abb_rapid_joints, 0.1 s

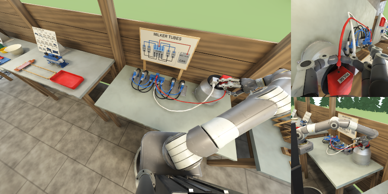R joints 64 63 14 46 -22 122 -168, 508 -458 245, 20 64 -74, 26 70 67, 5, tips 0 -16 156, 30 95 176, 0 12 159, -30 95 176. Torso joints 825. Base. Head 2 56. Camera 11 159 862, 56 2 -83, 3 -100 0
MoveAbsJ [63.9,62.7,14.1,46.3,-21.7,121.9,-168.5], vmax, fine, tool0;
g_MoveTo 5.2;
Set_thumb [0.0,-16.2,156.3];
Set_index [30.3,94.9,176.4];
Set_middle [0.0,12.3,158.7];
Set_ring [-30.3,94.5,176.2];
Set_torso [825.0];
Set_base [0.0,0.0,0.0];
Set_head [2.0,56.0];

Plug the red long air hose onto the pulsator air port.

MoveAbsJ [63.6,63.3,14.1,45.1,-22.3,122.8,-168.9], vmax, fine, tool0;
g_MoveTo 0.0;
Set_thumb [0.0,-0.6,147.0];
Set_middle [0.0,-13.0,141.8];
Set_ring [-30.3,94.6,176.4];
Set_base [-0.2,0.0,0.0];
Set_head [2.0,55.9];
